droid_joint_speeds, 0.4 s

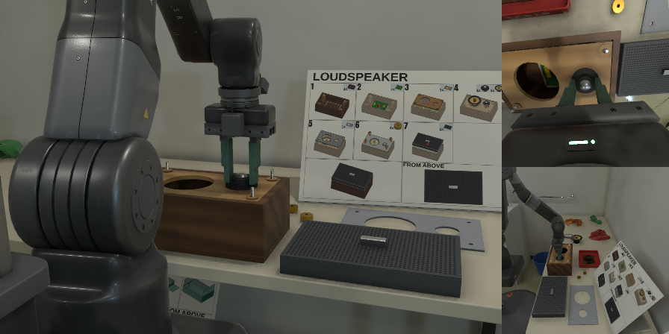R joints -8 28 102 0 50 8, 465 -12 120, 0 0 -100, -1 -100 0, 34. Torso joints 411. Base. Camera -392 -328 381, 91 32 -26, 32 -95 -1

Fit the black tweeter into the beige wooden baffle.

[0.00, 0.01, 0.01, 0.00, -0.02, 0.00, 0.53, 0.000, 0.000, 0.000, 0.000]
